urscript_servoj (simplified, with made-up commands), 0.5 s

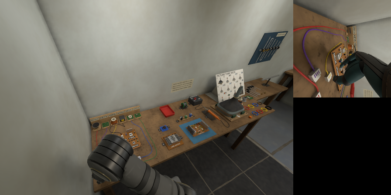R joints -50 41 -7 121 89 -44 -70, 428 145 814, 13 -56 -82, 99 14 6, 18, tips 13 18 104, 13 61 105, 6 36 62. Torso joints 555. Base. Camera 20 126 1543, 74 -31 -59, -39 -92 0
servoj([-0.8661, 0.7166, -0.1205, 2.1032, 1.5466, -0.7681, -1.2196])
rq_move(196)
set_thumb([0.013, 0.018, 0.104])
set_index([0.013, 0.061, 0.105])
set_middle([0.006, 0.036, 0.062])
set_torso([0.555])
set_base([0.000, 0.000, 0.0000])

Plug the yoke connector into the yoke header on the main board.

servoj([-0.8223, 0.7772, -0.0899, 2.0099, 1.7122, -0.7816, -1.3462])
rq_move(197)
set_middle([0.006, 0.036, 0.063])
set_base([0.000, 0.000, -0.0004])
